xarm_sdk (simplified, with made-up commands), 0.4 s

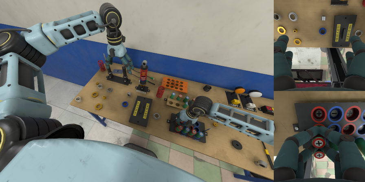R 380 -185 865, 0 0 -100, -2 -100 0, 0, tips 19 -6 130, 19 5 131, -19 5 131, -19 -6 131. L 470 238 1116, 0 0 -100, 0 -100 0, 112, tips 19 66 131, 19 -66 131, -19 -66 131, -19 66 131. Base. Camera 123 23 1446, 55 19 -81, 32 -95 0
right.set_servo_cartesian([379.8, -185.2, 865.4, -180.0, 0.0, -1.1])
right.set_gripper_position(0)
right.move_thumb(19.1, -5.8, 130.4)
right.move_index(18.6, 5.2, 130.8)
right.move_middle(-18.6, 4.7, 131.2)
right.move_ring(-18.6, -6.3, 131.5)
left.set_servo_cartesian([469.9, 238.2, 1116.2, 180.0, 0.1, 0.0])
left.set_gripper_position(850)
left.move_thumb(18.6, 66.1, 131.0)
left.move_index(18.6, -66.1, 131.0)
left.move_middle(-18.6, -66.1, 131.0)
left.move_ring(-18.6, 66.1, 131.0)
base.move(0.0, 0.0, 0.0)

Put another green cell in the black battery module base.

right.set_servo_cartesian([379.7, -184.7, 858.1, -179.9, 0.0, -1.0])
right.move_thumb(18.9, 3.3, 126.2)
right.move_index(18.6, -9.6, 123.0)
right.move_middle(-18.6, -12.1, 121.9)
right.move_ring(-18.6, 10.9, 122.7)
left.set_servo_cartesian([469.8, 238.1, 1116.3, 180.0, 0.1, 0.0])
base.move(0.0, 0.2, 0.0)
